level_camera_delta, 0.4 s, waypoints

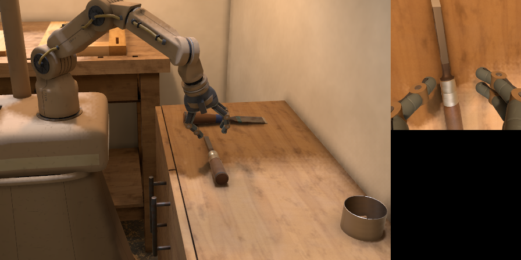R 48 496 1054, 30 93 23, 95 -32 5, 43, tips 0 -29 122, 10 28 123, -10 29 123. Camera 570, 1 43 90, 100 -2 0

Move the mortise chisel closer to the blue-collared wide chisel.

R500502500505484495501t500500500i500500500m500500500
